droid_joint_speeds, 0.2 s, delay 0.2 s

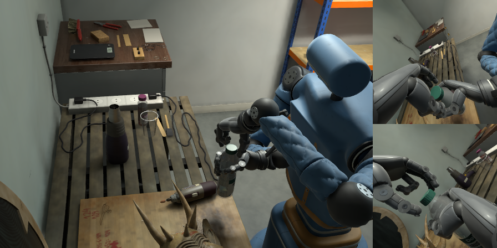R joints 42 -3 -69 120 -56 -89 141, 506 80 195, 79 61 0, 61 -79 0, 10, tips 16 29 121, 25 60 121, 6 50 122, -13 54 118. L joints 127 40 -87 115 -75 62 -165, 473 55 253, 0 0 -100, -44 90 0, 50, tips 16 -13 124, 27 -80 125, 6 -80 125, -13 -40 66. Torso joints 202. Camera 826 885 961, -20 -79 -58, -98 20 5

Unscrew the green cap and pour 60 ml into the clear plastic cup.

[0.00, 0.00, 0.00, 0.00, 0.00, 0.00, 0.00, 1.00, 0.000, 0.000, 0.000, 0.000, 0.000, 0.000, 0.000, 0.000, 0.000, 0.000, 0.000, 0.000, 0.00, 0.00, 0.00, 0.00, 0.00, 0.00, 0.00, 0.58, 0.000, -0.010, 0.000, 0.000, 0.015, 0.000, 0.000, 0.015, 0.000, 0.000, 0.000, 0.000, 0.000]
